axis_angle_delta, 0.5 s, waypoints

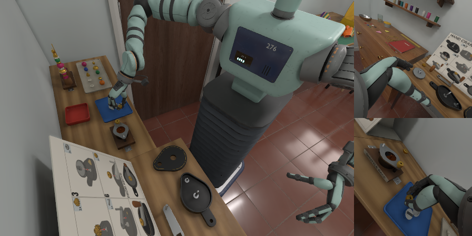R 456 -336 47, 0 0 -100, 100 -8 0, 10, tips 13 26 104, 20 48 105, 5 50 105. L 339 322 154, 54 -71 -45, -72 -67 19, 81, tips 13 10 103, 18 -89 104, 3 -89 105. Base. Camera 682 184 601, -50 -42 -76, -71 70 8

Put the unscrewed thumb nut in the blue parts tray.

right position: 0.0 -0.1 -2.8; rotation: 0.01 0.01 -1.00 8.1; gripper: 0.0; thumb: 0.1 0.9 -0.3; index: -0.1 -0.5 -0.2; middle: 0.0 -0.5 -0.2
left position: 0.0 0.0 0.0; rotation: -0.60 0.78 0.18 0.1
base: 0.0 0.0 0.0
